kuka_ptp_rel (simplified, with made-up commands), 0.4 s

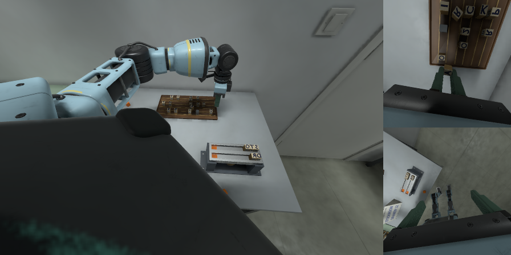R joints 147 35 -73 102 -58 115 -102, 402 -158 394, 0 0 -100, 0 -100 0, 110. L joints 112 50 -86 83 86 -88 161, 581 347 69, 1 0 -100, 78 63 1, 17. Torso joints 381. Base. Head 50 51. Camera 173 58 478, 41 48 -78, 76 -65 0

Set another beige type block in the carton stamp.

R: PTP_REL {A1 0.29, A2 -0.15, A3 0.10, A4 -0.25, A5 0.12, A6 0.19, A7 0.03}
L: PTP_REL {A1 2.88, A2 -0.67, A3 0.39, A4 11.72, A5 1.92, A6 -3.39, A7 -26.57}
L: GRIP(0.0)
SET_torso({t1 -1.7})
